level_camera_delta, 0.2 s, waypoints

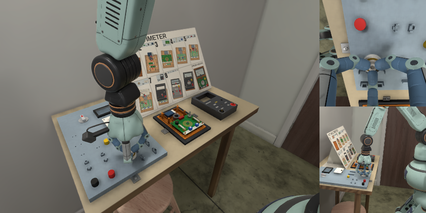R -89 376 327, -1 100 0, -11 0 99, 10, tips 0 -13 132, 11 6 132, -11 6 131. Camera 399, -1 55 83, 100 1 0

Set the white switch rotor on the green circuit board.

R572484554500500499490t500504498i495496497m505497496
